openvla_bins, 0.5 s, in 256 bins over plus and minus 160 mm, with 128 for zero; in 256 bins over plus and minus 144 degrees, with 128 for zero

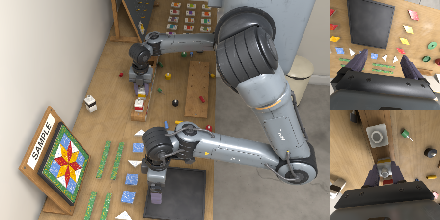R -102 -84 1495, -1 67 74, 99 9 -7, 35. L -19 226 1023, 0 67 74, -11 74 -67, 94. Base. Camera 1119, 0 -67 -74

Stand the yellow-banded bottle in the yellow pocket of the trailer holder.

128 128 128 128 128 128 156 128 128 128 128 128 128 255 128 128 128
